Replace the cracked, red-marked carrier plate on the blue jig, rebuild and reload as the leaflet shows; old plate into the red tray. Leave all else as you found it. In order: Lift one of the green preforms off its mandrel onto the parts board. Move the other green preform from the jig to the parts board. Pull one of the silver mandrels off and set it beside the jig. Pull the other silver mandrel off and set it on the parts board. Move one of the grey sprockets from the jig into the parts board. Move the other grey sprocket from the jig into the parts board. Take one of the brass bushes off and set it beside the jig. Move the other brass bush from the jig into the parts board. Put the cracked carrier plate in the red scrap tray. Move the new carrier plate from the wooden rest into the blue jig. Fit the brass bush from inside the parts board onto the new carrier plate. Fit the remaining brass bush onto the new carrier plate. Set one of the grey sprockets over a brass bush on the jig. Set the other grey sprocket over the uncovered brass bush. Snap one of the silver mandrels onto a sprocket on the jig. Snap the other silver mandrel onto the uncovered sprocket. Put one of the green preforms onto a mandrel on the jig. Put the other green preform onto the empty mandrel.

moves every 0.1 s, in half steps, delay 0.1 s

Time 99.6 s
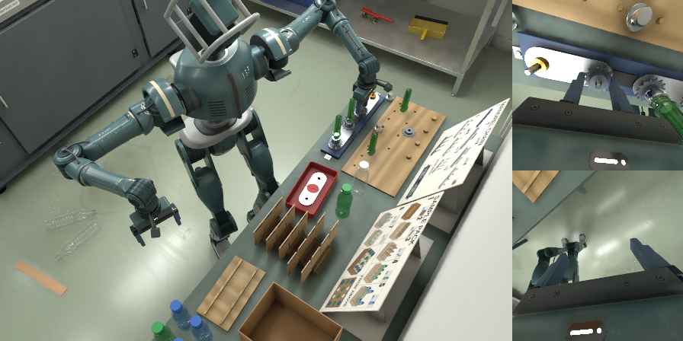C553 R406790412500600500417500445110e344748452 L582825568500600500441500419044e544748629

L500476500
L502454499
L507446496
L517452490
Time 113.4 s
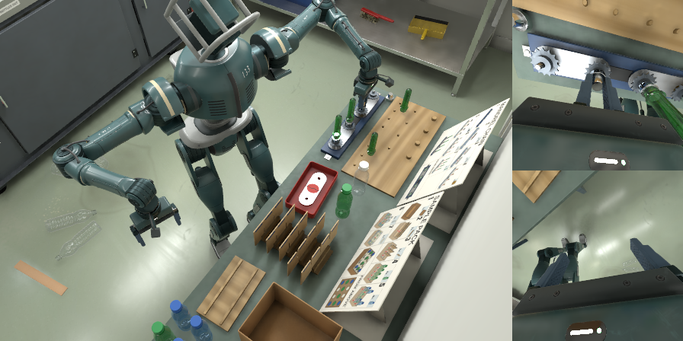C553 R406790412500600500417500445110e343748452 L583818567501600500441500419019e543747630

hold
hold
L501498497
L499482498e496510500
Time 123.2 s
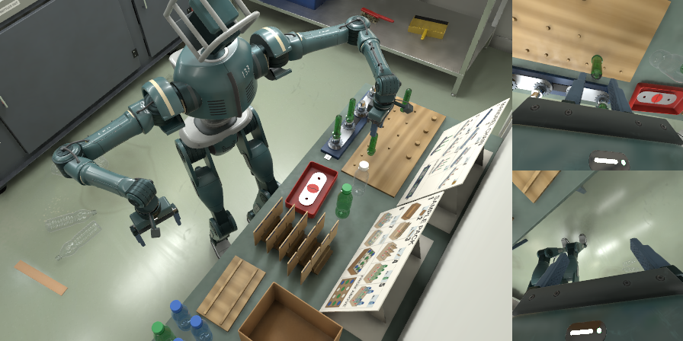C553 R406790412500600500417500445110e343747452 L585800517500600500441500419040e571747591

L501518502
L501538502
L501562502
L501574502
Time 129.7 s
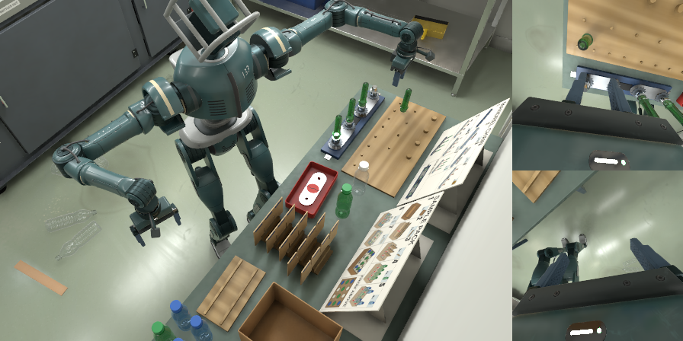C553 R406790412500600500417500445110e343747452 L618794571499600500441499419039e558746615

L562544509
L534532505
L514514503
hold
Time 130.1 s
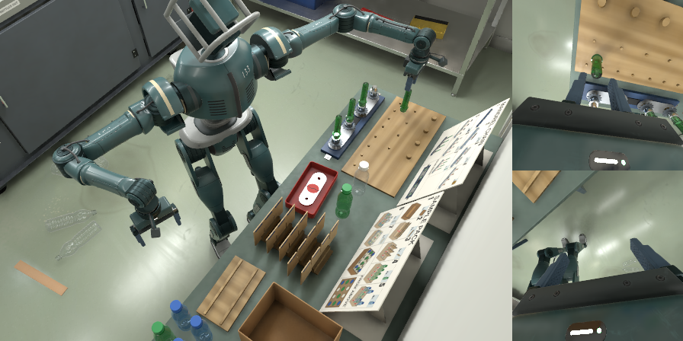C553 R406790412500600500417500445110e343747452 L627801572500600500441500419039e562747610

L500500500
hold
hold
L500518500
L501538502
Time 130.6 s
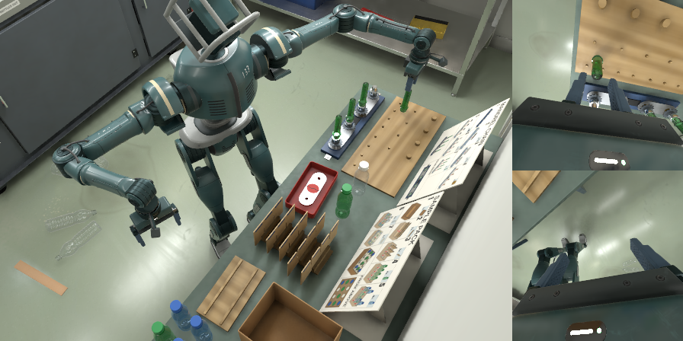C553 R406790412500600500417500445110e343747452 L627802572500600500441500419039e562747610

L501562502
L500572500
L498570501
L501556502
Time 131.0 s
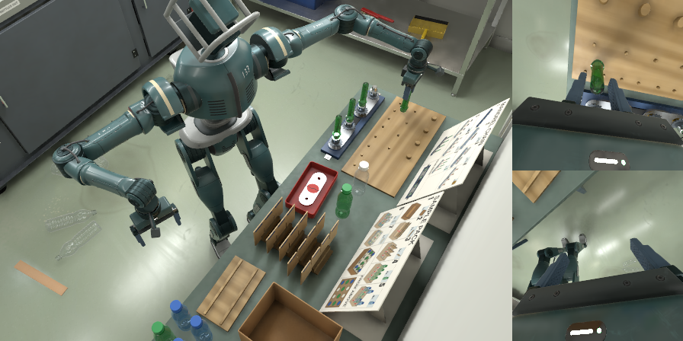C553 R406790412500600500417500445110e343747452 L627816572500600500441500419039e563748609

L500542500
L500530500
L500518500
L500506500
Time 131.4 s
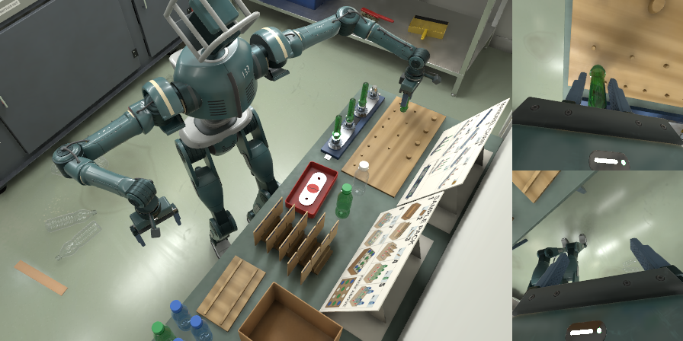C553 R406790412500600500417500445110e343747452 L627822572500600500441500419039e563748608

hold
L500498500500500500480
hold
L500500500
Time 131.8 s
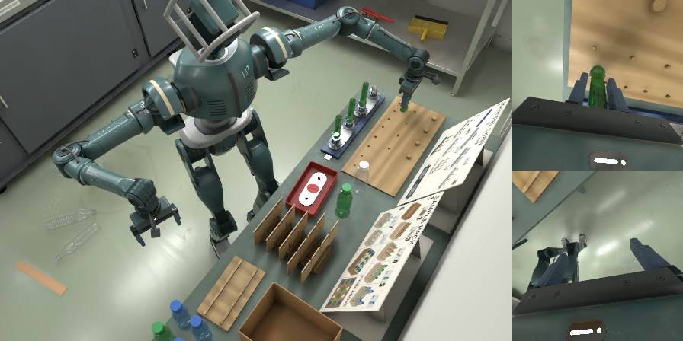C553 R406790412500600500417500445110e343747452 L627822572500600500441500419025e563748608

hold
L500496500
L500480500
L500456500500500500495
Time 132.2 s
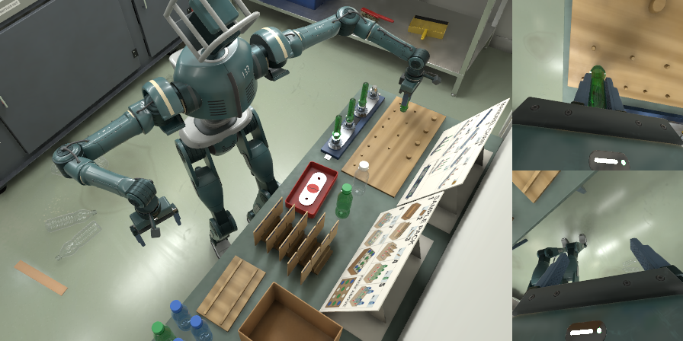C553 R406790412500600500417500445110e343747452 L627821572500600500441500419024e563748608

L495430503
L487412506
L467412515
L447422525e460498553
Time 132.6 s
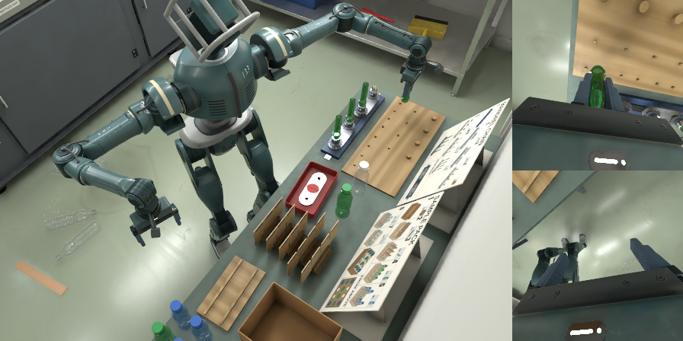C553 R406790412500600500417500445110e343747452 L624805574500600500441500419023e560746613

L429442537e447502563
L417460544e436502568
L412478544e431496563
L416492542e430500557
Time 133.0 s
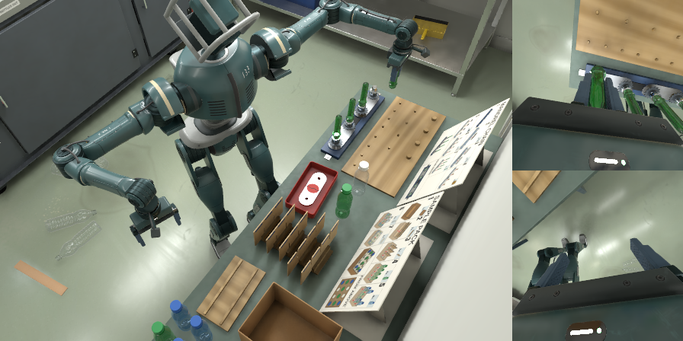C553 R406790412500600500417500445110e343747452 L608795582501600500441501419023e547746627

L434504534
L455510523
L477508512
hold
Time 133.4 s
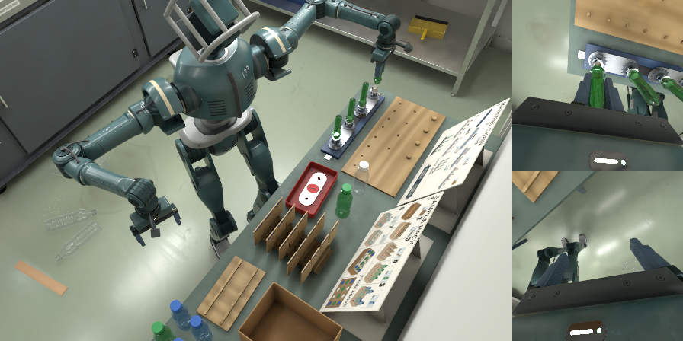C553 R406790412500600500417500445110e343747452 L598796588500600500441500419023e539746633

hold
hold
L500510500
L500520500
L500524500
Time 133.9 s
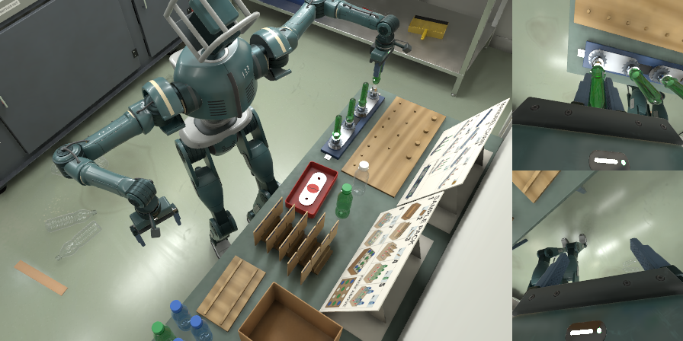C553 R406790412500600500417500445110e343747452 L597798588500600500441500419023e538746633

L500524500
L500526500
L500526500
L500528500
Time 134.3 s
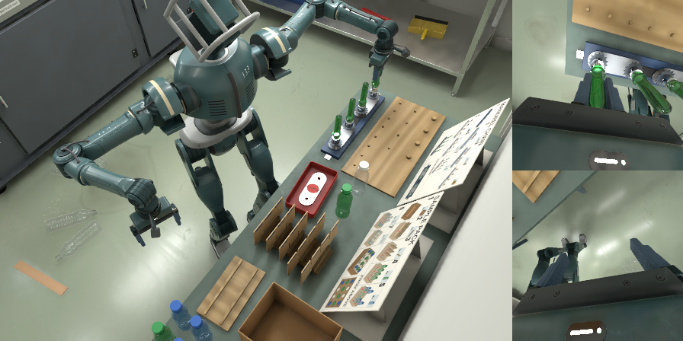C553 R406790412500600500417500445110e343747452 L598803588500600500441500419023e538746633

L500526500
L500516500
L500506500
hold
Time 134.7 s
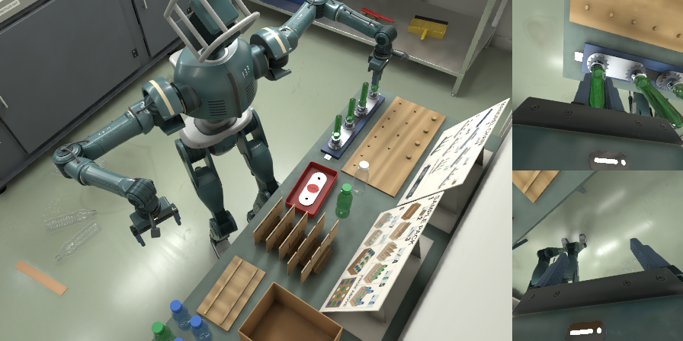C553 R406790412500600500417500445110e343747452 L598807588500600500441500419023e538746633

hold
L500500500500500500516
hold
hold
hold
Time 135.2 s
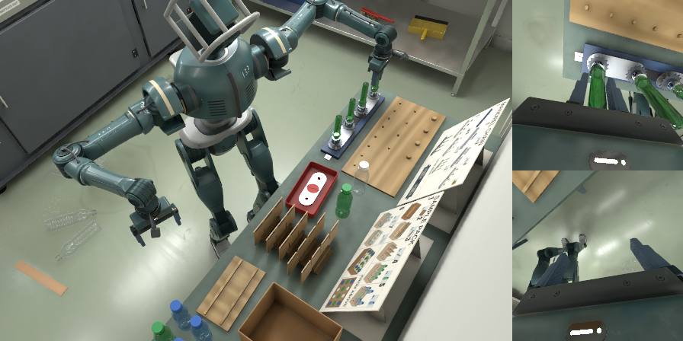C553 R406790412500600500417500445110e343747452 L598807588500600500441500419039e538746633

L500488500
L500468500e498508504
L500442500
L500416500
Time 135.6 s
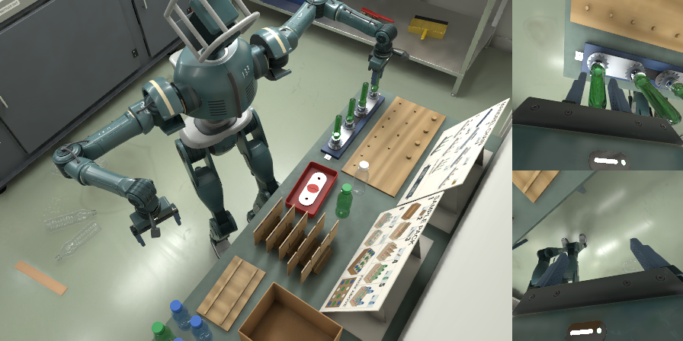C553 R406790412500600500417500445110e343747452 L598803588500600500441500419039e538747634

L497408499
L497412499
L486430511e492480502
Re500502500 L466450525e465468519
